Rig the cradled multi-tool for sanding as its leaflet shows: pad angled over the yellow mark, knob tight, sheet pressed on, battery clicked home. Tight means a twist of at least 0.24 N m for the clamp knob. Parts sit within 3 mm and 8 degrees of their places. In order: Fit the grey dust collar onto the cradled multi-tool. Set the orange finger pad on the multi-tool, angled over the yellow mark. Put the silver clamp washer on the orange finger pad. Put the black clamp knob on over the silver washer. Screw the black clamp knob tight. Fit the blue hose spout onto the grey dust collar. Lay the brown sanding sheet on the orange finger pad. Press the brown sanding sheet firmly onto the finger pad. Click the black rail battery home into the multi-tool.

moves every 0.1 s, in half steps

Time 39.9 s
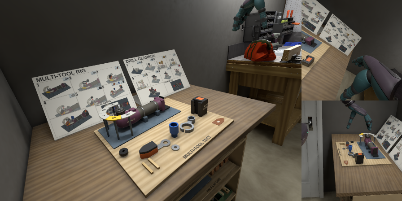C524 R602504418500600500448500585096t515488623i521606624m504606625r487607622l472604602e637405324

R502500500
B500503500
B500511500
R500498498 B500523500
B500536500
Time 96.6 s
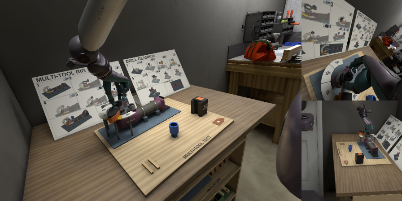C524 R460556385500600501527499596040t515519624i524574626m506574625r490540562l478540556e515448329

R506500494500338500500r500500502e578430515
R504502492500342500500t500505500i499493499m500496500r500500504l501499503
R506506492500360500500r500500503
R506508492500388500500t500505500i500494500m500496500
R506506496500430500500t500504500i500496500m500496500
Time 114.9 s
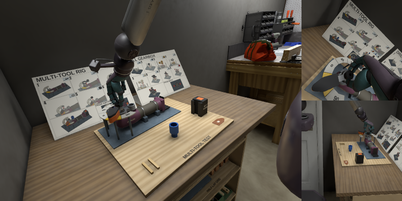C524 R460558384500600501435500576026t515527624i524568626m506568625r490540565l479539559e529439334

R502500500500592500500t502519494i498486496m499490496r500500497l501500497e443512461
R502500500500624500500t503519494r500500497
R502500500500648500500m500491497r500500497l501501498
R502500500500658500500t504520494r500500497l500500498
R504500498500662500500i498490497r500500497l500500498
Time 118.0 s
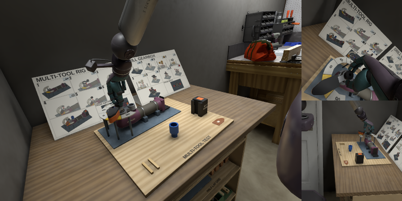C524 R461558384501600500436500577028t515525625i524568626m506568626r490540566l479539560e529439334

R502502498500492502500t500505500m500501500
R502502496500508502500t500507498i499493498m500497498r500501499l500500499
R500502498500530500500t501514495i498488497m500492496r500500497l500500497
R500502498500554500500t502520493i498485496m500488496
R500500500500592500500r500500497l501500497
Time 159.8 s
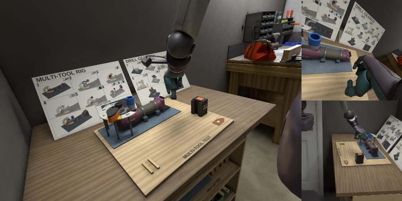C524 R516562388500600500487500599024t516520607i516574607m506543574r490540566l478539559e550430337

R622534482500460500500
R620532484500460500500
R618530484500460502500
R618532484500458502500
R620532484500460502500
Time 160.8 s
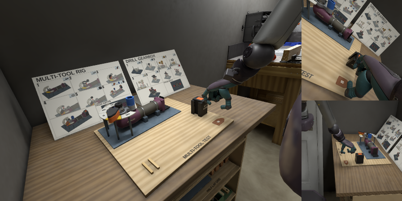C524 R560577383500600500442500581026t516518606i516575607m506543574r490540566l478539560e612446344

R524578496
R510558496
R504536496
hold
R500506498
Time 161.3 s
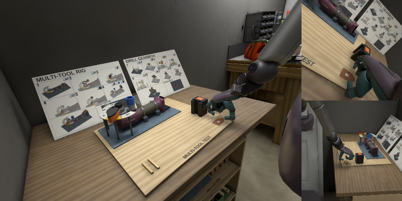C524 R563588382500600500439500579026t516518606i516575607m506543574r490540566l478539560e618457347

hold
hold
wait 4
R498498496
hold
hold
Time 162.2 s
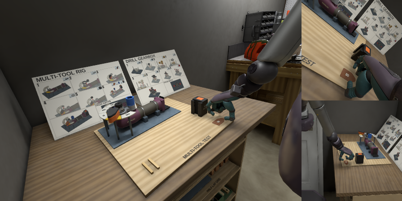C524 R562588382500600500439500579026t516518606i516575607m506543574r490540566l478539560e617458347

R498500496
hold
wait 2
R500508496
R500518496
R500526496
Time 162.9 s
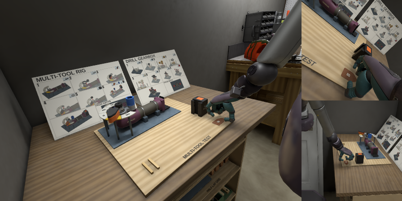C524 R562590382500600500439500579026t516518606i516575607m506543574r490540566l478539560e617459348

R500528496t501505500i501495500e508530510
R500524496
Ri501495500
Ri500495500
R502504498
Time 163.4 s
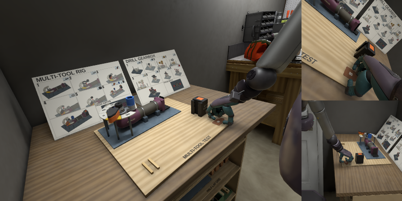C524 R562593382500600500439500579018t517523606i517568607m506543574r490540566l478539560e618462349

Rt500503500i500496501
Rt500504500i500496501
Ri500496501
Rt500502500i500498500
Rt501504498i501496498m500500497r500500498l501500498
Rt500506497i501493497r500500497
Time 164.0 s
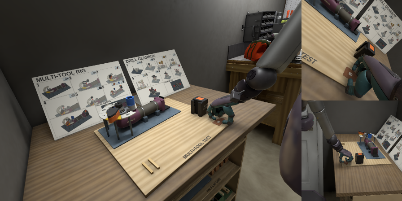C524 R562593382500600500439500579016t517524606i518567607m506543572r490540565l479539559e618462349

Rm500500497r500500497l501500497
R500504498m500500497r500500497
R500502498m500500497r500500497l501500497
R500500498
R500494498m500500497r500500497l500500498
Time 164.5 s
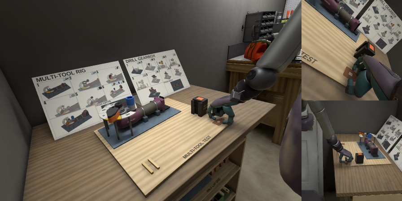C524 R562593382500600500438500579016t517525607i517567607m506543568r490540561l479539555e618462349

R500490498m500500497l500500498
R500482498
R500476498t500505498m500500497r500501498l500501498
R500480498
hold
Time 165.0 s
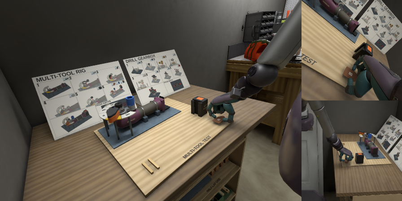C524 R562590382500600500439500579016t517525607i517567608m506544564r490540557l479540552e618460348

Rm500501499r500501499l500501499
hold
hold
R498474496498502500500r499501499l500501500
R494448496498506500500
R472420492500520500500
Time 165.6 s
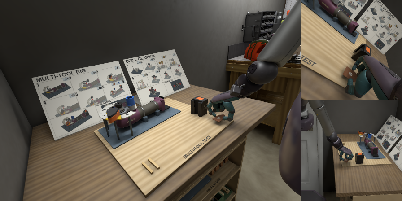C524 R562587382500600500439500580016t517525607i517567608m506544563r490542556l478542551e617456347

R444410489500536500500
R408420484500558500500
R382436482500574500500e282416516
R370454480500584498500e264438508
R368462478500588498500e270456492
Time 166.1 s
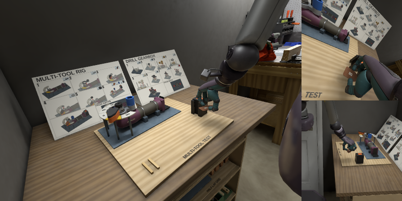C524 R546573380499600499471500596016t517525607i517567608m506544563r490542556l478542551e587439348

R368466474500590498500e288472478
R366468474502590498500e313486469
R362470472500592498500e339502471
R355470470500594498500e364520478
R351470469498596498500
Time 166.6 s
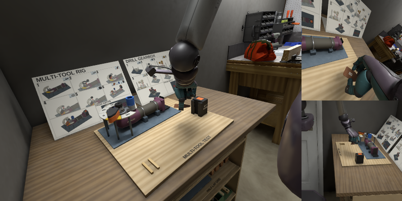C524 R520567377499600501529499596016t517525607i517567608m506544563r490542556l478542551e552436344

R349470467496598500500
R349470465496598500500
R351470465496598500500
R351470467496598500500
R351468469498598500500
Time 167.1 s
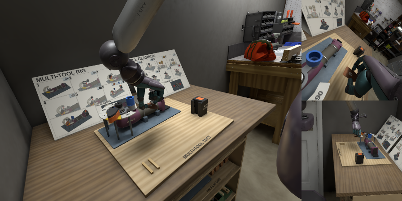C524 R491561372500600501581500559016t517525607i517567608m506544563r490542556l478542551e532447343

R353470470498596500500
R356474472498594500500
R368482476498588500500
R390488480500574502500
R420494485500556502500
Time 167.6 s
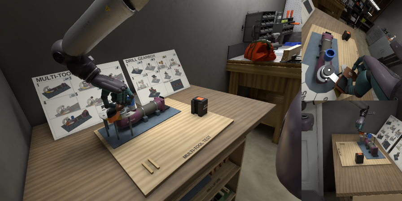C524 R464557367501600499600499503016t517525607i517567608m506544563r490542556l478542551e512469339

R452496493500534502500
R476498496500520502500
hold
hold
hold
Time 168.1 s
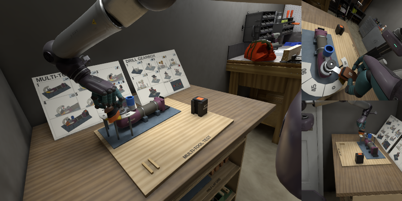C524 R457557366500600499599500487016t517525607i517567608m506544563r490542556l478542551e507478336

hold
Rt499505497m500501500r500501500
hold
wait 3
R506498500
R508498500
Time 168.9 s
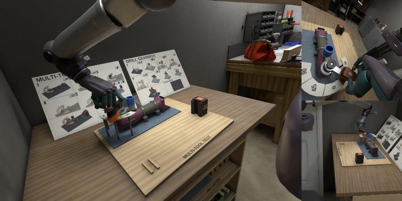C524 R457557366500600500599500487016t517525607i517567608m506545563r490543556l478542551e507478336

hold
R506498500
hold
hold
R506504500500494500500
R508510500500490500500
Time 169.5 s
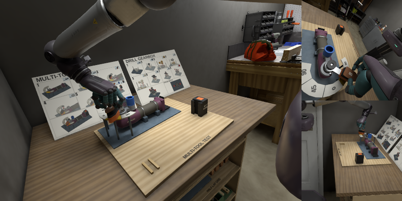C524 R458557366500600500599500488016t517525607i517567608m506545563r490543556l478542551e508477336

R510514500500488500500
R506514500t499503498i501493497
R504512500500496500500t500501499i501498499
R504508498t500499500i500501500
Rt500496500i500503500
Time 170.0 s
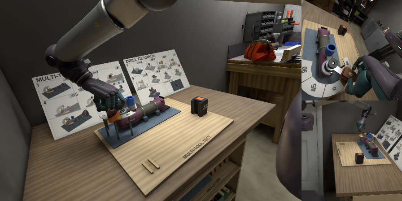C524 R458560366500600500600500492017t517524607i517568608m506545563r490543556l478542551e508477337

Rt499494501i499506500
Rt499494500i499507500m500499505r500499502l501498503
R502496500m500498507r500498506l500499503
R492490500m500498508r500500505l500498505
R480484498m500500506r500500502l500499503
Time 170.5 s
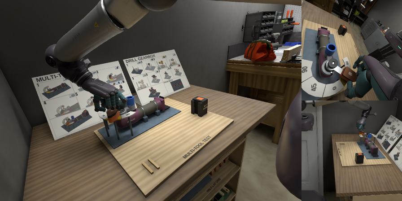C524 R458560366500600500600500492027t516518607i516575608m506543571r490542561l478540556e507478336

R464486499t500501500m500500504r500500502l500500503
R456490499r500500502l501500502
R466496499m500500501r500500502
R480498498r500500502l501500501
Rl500500501
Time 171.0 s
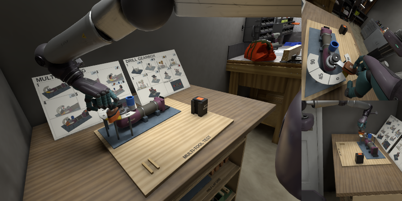C524 R451559366500600499600500492026t516519607i516575608m506543574r490541564l479540558e501487330

hold
Rr500499501l500499501
hold
Rr500499501
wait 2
R506504498
R508512498
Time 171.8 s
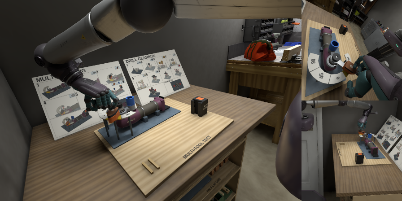C524 R451559366500600500600500492026t516519607i516575608m506543574r490540566l478539560e501487330

R510518498
R510522498
R508524498
R508526500500500500500
R506526500
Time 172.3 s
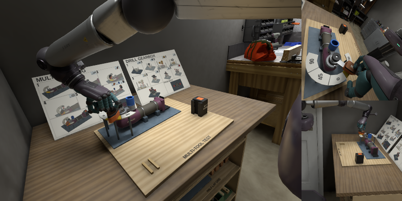C524 R452561366501600500600499492025t516519607i517573604m506543574r490540566l478539560e501488330

Ri499503504
Ri499504505
Ri498506506
Ri498506507
Ri498507508
R502516500i498508508
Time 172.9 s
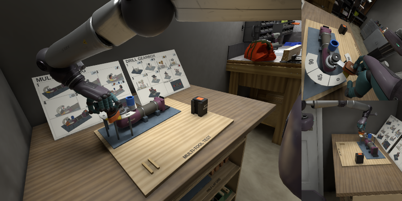C524 R452561366502600500600498491024t516519607i517572604m506543574r490540566l478539560e501489330

R498496500i498509508
R496472500i497510508
R496444500i497511507
R500426500
R504430500i500500499
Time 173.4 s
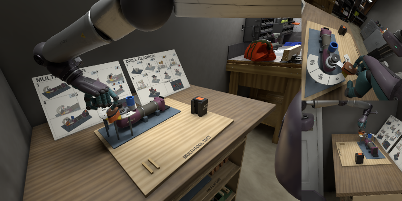C524 R451555366501600500600499492029t516519607i515583613m506543574r490540566l478539560e501485330

Ri501494496
Ri501494496
Ri501496497
hold
hold
Rt500499501i500501502m500500501
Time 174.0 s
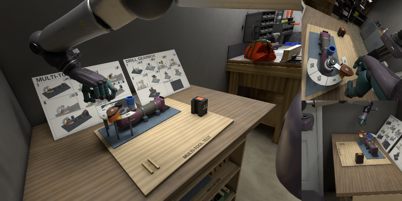C524 R451550366500600500600500492026t516519607i516576608m506543574r490540566l478539560e502482331

R504498498t501495508i500507510m499501512
Rt502486515i502518516m498514534
Rt499476515i505524513m499537546
Rt499476507i507519505m501557535
Rt500485501m502545515
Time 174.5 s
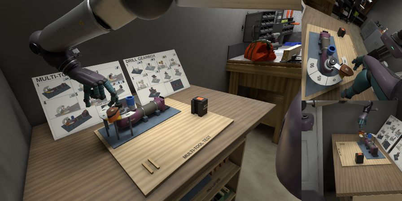C524 R451550366500600500600500492090t516492624i522604625m505590626r490540566l478539560e502482331

Rt499493499i503503500m502527502
hold
hold
R526500508500496500500t500512501i500485501m500489499
R550502517502490500500t500511501
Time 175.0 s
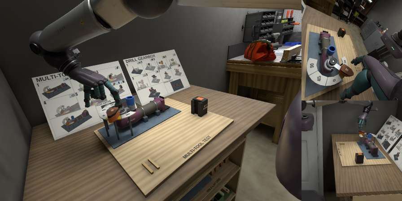C524 R452550366500600500600499493088t515495624i523595626m507599625r490540566l478539560e503481331

R589504530502482500500t500514501i500488500m500489500e569404553
R617506540500476500500t499512500i500489500m500488500
R637508548500472500500t500512500i500490500m500488500
R645512550498470500500t500505500i500496500m500489500
R649516551500468500500t500504500i500497500m500495500
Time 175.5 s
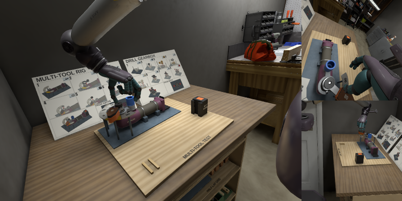C524 R474552375500600500600500509057t515510625i523582626m507581625r490540566l478539560e518462342

R649522551498468500500m500499500
R647524552500468500500t501514499i500492499m500495499r500500498l501501498
R647528552500468500500t500503500i500498500m500497500r500501500l501500500
R645528550500468500500t500499500i500502500m500500501r500500501e584452517
R645530550500468500500m500502500l500500501
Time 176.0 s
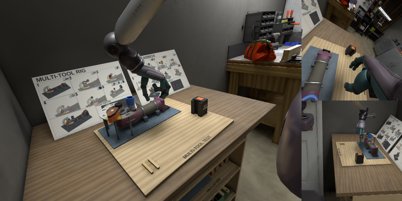C524 R501557385500600500595500530049t515515624i523579625m507579626r490540566l479539559e537450348

R645530552500468498500
R645530552500468498500m500501500
R647530552500468500500
R645530552500468500500
R645530550500470500500
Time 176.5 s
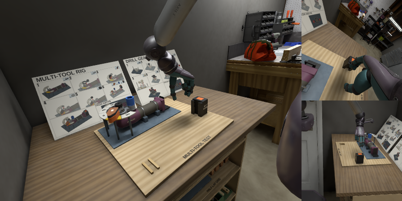C524 R528563395500600500587500549051t515514624i523580625m507580625r490540566l479539560e552444350

R639528548500470500500
R619524542500474500500
R595520532500480500500
R562512519500486500500
R538506511
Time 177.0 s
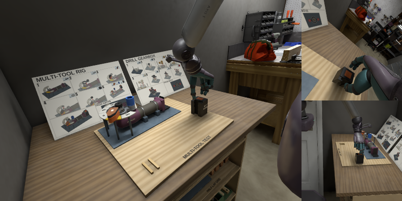C524 R547567402500600500579500561051t515514624i523580625m507580625r490540566l479539560e564442351

R518502504
hold
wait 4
R500500498
R498500498
hold
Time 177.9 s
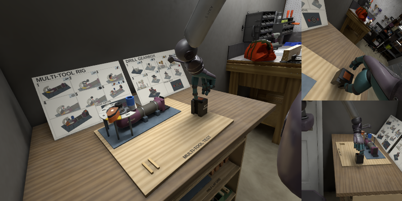C524 R549568403500600500578500562051t515514624i523580625m507580625r490540566l479539560e565442351

hold
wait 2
R500508500
R498518500
R498528502
R500530500t500505500i500495500m500495500
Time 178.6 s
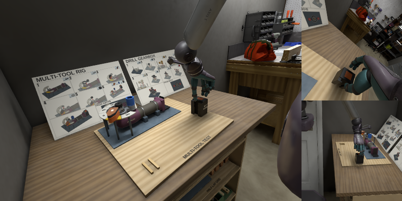C524 R548570403500600500578500562051t515514624i523580625m507580625r490540566l479539560e564444352

R502524500
R502516498t500505500i500495500m500495500
Rt500504500i500495500m500495500
Rt500504500i500495500m500495500
Rt500504500i500495500m500495500
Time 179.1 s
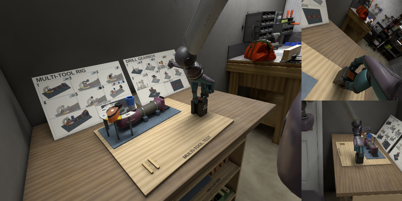C524 R549573403500600500578500562037t515520625i524573625m507573626r490540566l479539560e563446354

Rt500506499i500497499m500497499
Rt501521495i499491498m499491497r500500497l500500498
Rt503535488i498485496m499485494
Rt504539485i498482495m499482493r500500497l501500497
Ri498480494m499480492r500500497
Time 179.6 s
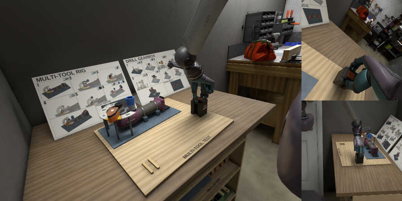C524 R548573403500600500578500562033t515523624i523571625m506571625r490540563l479539557e563446354

Rt504538485r500500497l501501497
R500496500r500500497
R492484504r500500497l500500498
R478468512r500501497l500500498
R454448525
